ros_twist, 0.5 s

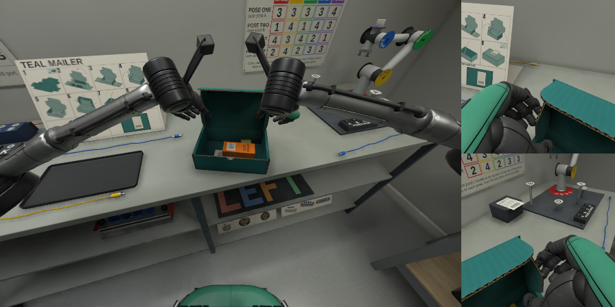R 560 -103 177, 53 29 -79, 52 -86 3, 32, tips 15 25 124, 22 76 125, 5 68 125, -13 69 122, -28 71 109. L 578 85 174, 45 -41 -79, -70 -71 -3, 31, tips 15 -25 124, 22 -75 124, 4 -68 125, -12 -68 121, -28 -70 110. Base. Head 0 36. Camera 162 0 415, 70 0 -71, 0 -100 0

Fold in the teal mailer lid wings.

right_twist: {linear: {x: 0.001, y: -0.010, z: 0.001}, angular: {x: 0.00, y: 0.00, z: 0.05}}
right_gripper: {position: 0.028}
right_thumb: {thumb_x: 0.000, thumb_y: 0.000, thumb_z: 0.000}
right_index: {index_x: 0.000, index_y: -0.014, index_z: 0.001}
right_middle: {middle_x: 0.000, middle_y: 0.000, middle_z: 0.000}
right_ring: {ring_x: 0.000, ring_y: 0.000, ring_z: 0.000}
right_little: {little_x: 0.000, little_y: 0.000, little_z: 0.000}
left_twist: {linear: {x: 0.003, y: 0.008, z: 0.001}, angular: {x: 0.00, y: 0.00, z: -0.05}}
left_gripper: {position: 0.027}
left_thumb: {thumb_x: 0.000, thumb_y: 0.000, thumb_z: 0.000}
left_index: {index_x: 0.001, index_y: 0.013, index_z: 0.002}
left_middle: {middle_x: 0.000, middle_y: 0.000, middle_z: 0.000}
left_ring: {ring_x: 0.000, ring_y: 0.000, ring_z: 0.000}
left_little: {little_x: 0.000, little_y: 0.000, little_z: 0.000}
cmd_vel: {linear: {x: 0.000, y: 0.000}, angular: {z: 0.000}}
head: {pan: 0.00, tilt: 0.00}
